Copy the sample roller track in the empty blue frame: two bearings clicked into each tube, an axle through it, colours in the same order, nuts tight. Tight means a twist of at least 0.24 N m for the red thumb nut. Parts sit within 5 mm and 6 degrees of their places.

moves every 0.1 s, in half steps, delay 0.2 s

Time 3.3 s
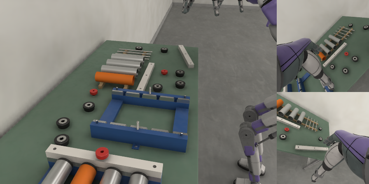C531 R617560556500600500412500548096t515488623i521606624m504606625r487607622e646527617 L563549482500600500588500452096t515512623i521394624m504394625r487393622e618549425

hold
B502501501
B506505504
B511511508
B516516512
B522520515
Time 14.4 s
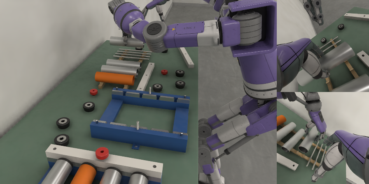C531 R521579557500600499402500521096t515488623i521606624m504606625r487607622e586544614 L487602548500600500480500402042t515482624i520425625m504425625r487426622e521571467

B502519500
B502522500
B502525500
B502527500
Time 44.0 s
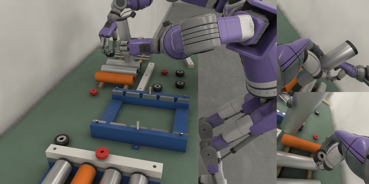C531 R470602518499600499450498413040t515519624i524574625m507574625r490543555e546539569 L491583494447515583583491555042t516483624i521426625m504426625r488426621e545547402

B497475500
Lt501477495i499513497 B497477500
B498479500
B498481500
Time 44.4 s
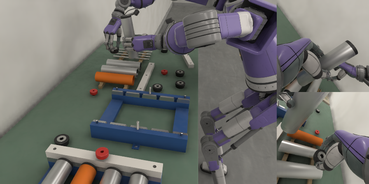C531 R474602529499600499450498413040t515519624i524574625m507574625r490543555e550539579 L495583505447515583583491555042t516483624i521426625m504426625r488426621e549547413

B498484500
B498487500
B499489500
Lt500477495 B499491500
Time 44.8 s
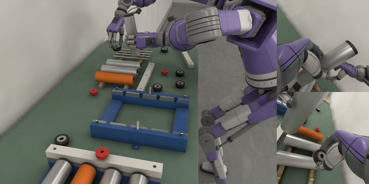C531 R476602535499600499450498413040t515519624i524574625m507574625r490543555e552539585 L497583512447515583583491555042t516483624i520426625m504426625r488426621e550547419

B499494500
B499497500
hold
Rt502521495m500490498
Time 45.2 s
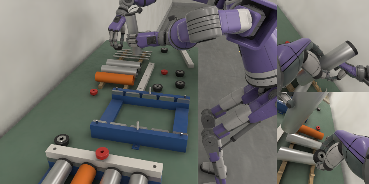C531 R477602538499600499450498413040t515519624i524574625m507574625r490543555e553539589 L498583515447515583583491555042t515483624i520426625m504426625r488426621e552547423

hold
hold
hold
L503500503502498488500
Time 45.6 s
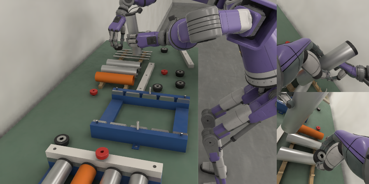C531 R477602538499600499450498413040t516519624i524574625m507575626r490543555e553539589 L498583515447515583583491555042t515483624i520426625m504426625r488426621e552547423

L505500507503496475500
L508500510503496466500
L512500512504494459500
L513500514505492455500
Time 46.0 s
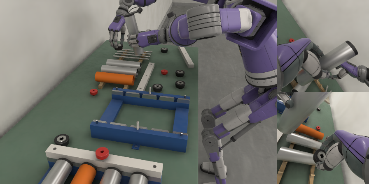C531 R477602538499600499450498413040t516519624i524574625m507575626r490543555e553539589 L499583516447520583580481556042t515483624i520426625m504426625r488426621e552545423

L513502516504492453500
L513504516505490455500
L514502518507486456500
L514504518507484456500
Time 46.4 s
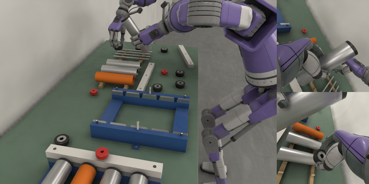C531 R477602538499600499450498413040t516519624i524574625m507575626r490543555e553539589 L502584519452534581566453559042t515482624i520426625m504426625r488426621e551537426

L515504520507484456500e491466530
L517504521508484458500e491470530
L518504523511482459500
L518506523511480459500
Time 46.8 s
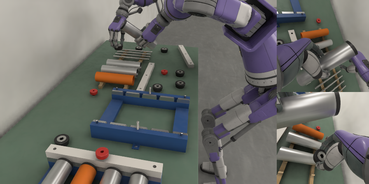C531 R477602538499600499450498413040t516519624i524574625m507575626r490543555e553539589 L506586523456546577535430562042t515482624i520426625m504426625r488426621e549528433

L517508525511478459500e482502525
L520508526512476460500e479516522
R503496501 L520510526514476461500e480520519
R509482507500498500500 L521510528515476463500
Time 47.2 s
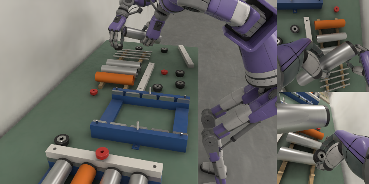C531 R477602538499600499450498413040t516519624i524574625m507575626r490543555e553539589 L510588529459553574501419559042t515482624i520426625m504426625r488426621e545529439

R520466516498496501500 L523508529516476465500
R529454522497496499500 L524510531518476466500
R535446526497496499500 L525510533520474465500t499477495i501513497m500507498
R540444527497494499500 L525510533519474468500
